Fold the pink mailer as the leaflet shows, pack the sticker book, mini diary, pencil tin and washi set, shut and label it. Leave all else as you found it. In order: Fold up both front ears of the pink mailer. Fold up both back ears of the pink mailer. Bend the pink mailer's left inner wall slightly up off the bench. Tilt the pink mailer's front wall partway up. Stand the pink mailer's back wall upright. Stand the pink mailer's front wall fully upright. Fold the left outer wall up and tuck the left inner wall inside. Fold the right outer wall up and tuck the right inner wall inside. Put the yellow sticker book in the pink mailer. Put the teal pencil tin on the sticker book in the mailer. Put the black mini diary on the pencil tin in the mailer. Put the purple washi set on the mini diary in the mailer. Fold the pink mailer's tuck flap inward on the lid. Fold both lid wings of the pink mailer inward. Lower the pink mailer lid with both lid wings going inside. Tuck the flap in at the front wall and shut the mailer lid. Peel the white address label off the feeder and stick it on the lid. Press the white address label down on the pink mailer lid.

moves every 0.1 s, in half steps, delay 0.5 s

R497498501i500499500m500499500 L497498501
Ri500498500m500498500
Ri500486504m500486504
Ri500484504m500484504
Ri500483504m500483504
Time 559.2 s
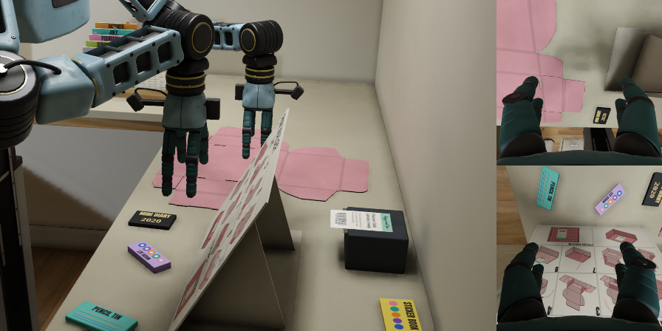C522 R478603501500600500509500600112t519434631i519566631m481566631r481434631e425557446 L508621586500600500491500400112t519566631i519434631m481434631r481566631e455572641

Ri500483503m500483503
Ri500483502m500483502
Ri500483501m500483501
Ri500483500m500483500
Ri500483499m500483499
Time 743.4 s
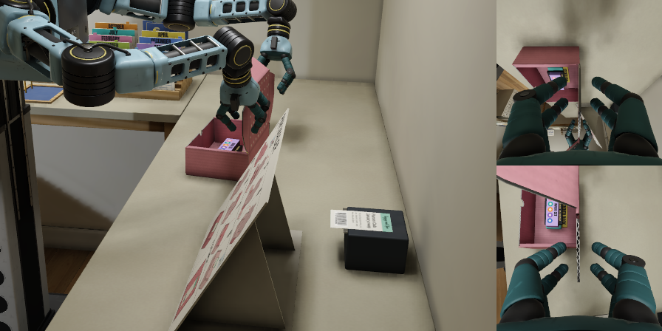C522 R502619613514587548597498476035t519474631i519525631m481525631r481475631e430575543 L520619684490586451597498475034t519525631i519475631m481475631r481526631e454581738

Rt500505500i500495500m500495500r500504500 Lt500496500i500504500m500505500r500495500
Rt500505500m500495500r500504500 Lt500496500i500504500m500505500r500495500
Rt500505500i500495500m500495500r500504500 Lt500496500i500504500m500505500r500495500
Rt500505500i500495500m500495500r500504500 Lt500496500i500504500m500505500r500495500
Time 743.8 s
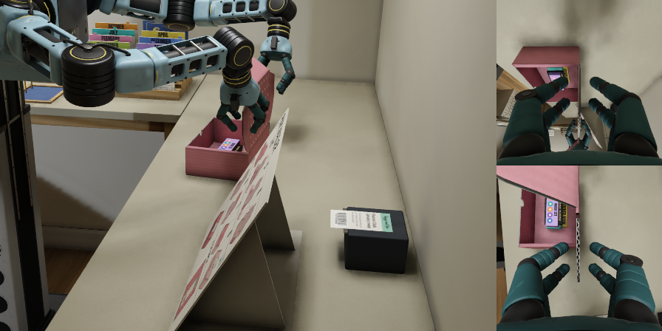C522 R502619613514587548597498476026t519479631i519521631m481521631r481478631e430575543 L520619684490586451597498476027t519521631i519478631m481479631r481522631e454581738

Rt500505500m500495500r500504500 Lt500496500i500504500m500505500r500495500
Rt500505500i500495500m500495500r500504500 Lt500496500i500504500m500505500r500495500
Rt500505500i500495500m500495500r500504500 Lt500496500i500504500m500505500r500495500
Rt500505500m500495500r500504500 Lt500496500i500504500m500505500r500495500
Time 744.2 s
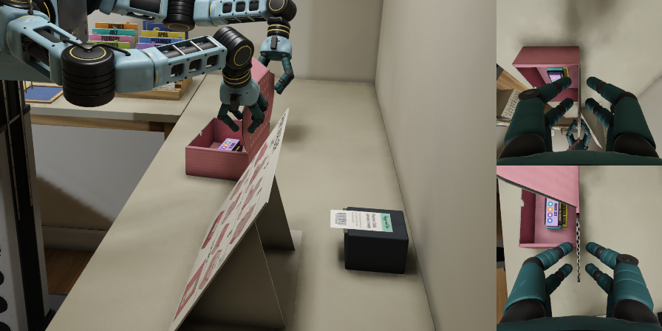C522 R502619613514587548597498476017t519484631i519517631m481517631r481482631e430575543 L520619684490586451597498476019t519517631i519482631m481484631r481517631e454581738

Rt500505500i500495500m500495500r500504500 Lt500496500i500504500m500505500r500495500
Rt499500500i500495500m500495500r500498500 Lt500496500i500498500m500505500r500497500
Rt500502499i500499500m500498499r500501500 Lt500496500m500500499r500500499
Rt500508496i500491495m500490495r500509496 Lt500499500i500499500m500502499r500498499
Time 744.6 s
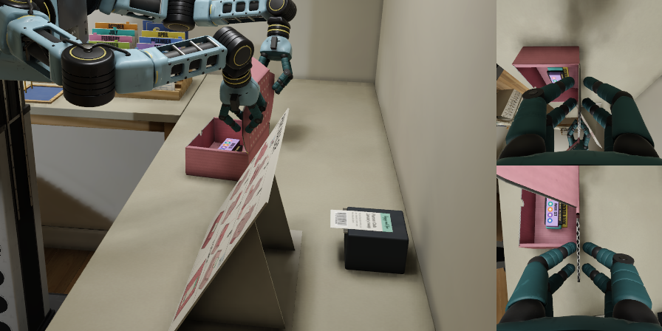C522 R502619613514587548597498476004t519490631i519511631m481510631r481487631e430575543 L520619684490586451597498476009t519512631i519487631m481490631r481511631e454581738

Rt500515493i500482490m500482490r500519491 Lt500495497i500511496m500512494r500488494
Rt500518490i500476485m500477486r500524487 Lt500490494i500521491m500522489r500479489
Ri500477486r500521488 Lt500485492i500525487m500527484r500473485
Rr500520489 Li500521489
